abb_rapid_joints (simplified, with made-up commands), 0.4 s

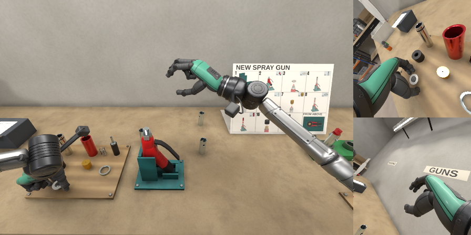R joints 66 35 -44 91 122 -25 -58, 647 3 1011, 41 76 -49, 25 43 87, 45, tips 15 17 124, 23 77 125, 6 77 125, -10 40 66, -22 39 59. L joints 119 72 -124 124 52 -92 126, 458 360 767, -1 1 -100, -34 -94 0, 46, tips 15 -17 125, 24 -78 125, 7 -78 125, -10 -40 66, -21 -39 59. Torso joints 153. Base. Head 0 22. Camera 202 0 1207, 80 0 -59, 0 -100 0
T_ROB_R: MoveAbsJ [65.8,34.7,-43.5,91.3,122.3,-25.5,-58.4], v10, fine, tool0;
T_ROB_R: g_MoveTo 45.2;
T_ROB_R: Set_thumb [15.2,16.8,123.9];
T_ROB_R: Set_index [23.4,77.1,125.1];
T_ROB_R: Set_middle [6.0,76.9,125.0];
T_ROB_R: Set_ring [-10.2,40.0,65.7];
T_ROB_R: Set_little [-21.7,39.3,59.4];
T_ROB_L: MoveAbsJ [118.7,71.6,-124.0,123.6,51.7,-92.4,126.3], v10, fine, tool0;
T_ROB_L: g_MoveTo 45.9;
T_ROB_L: Set_thumb [14.7,-16.8,124.6];
T_ROB_L: Set_index [24.2,-77.7,125.4];
T_ROB_L: Set_middle [6.8,-77.6,125.3];
T_ROB_L: Set_ring [-10.2,-40.1,65.7];
T_ROB_L: Set_little [-21.2,-39.2,59.2];
Set_torso [153.5];
Set_base [0.0,0.0,0.0];
Set_head [0.0,22.3];

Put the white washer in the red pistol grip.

T_ROB_R: g_MoveTo 45.6;
T_ROB_R: Set_thumb [15.3,16.5,124.0];
T_ROB_R: Set_index [23.8,77.0,125.2];
T_ROB_R: Set_middle [6.0,77.3,125.1];
T_ROB_R: Set_ring [-10.3,40.0,66.3];
T_ROB_R: Set_little [-20.7,38.8,59.6];
T_ROB_L: MoveAbsJ [118.8,71.5,-124.0,123.6,51.6,-92.6,126.3], v10, fine, tool0;
T_ROB_L: g_MoveTo 36.3;
T_ROB_L: Set_thumb [15.4,-21.3,124.7];
T_ROB_L: Set_index [23.3,-72.8,125.4];
T_ROB_L: Set_middle [5.8,-72.6,125.3];
T_ROB_L: Set_ring [-10.2,-40.1,65.8];
T_ROB_L: Set_little [-20.9,-39.3,59.1];
Set_base [-0.2,0.1,0.0];
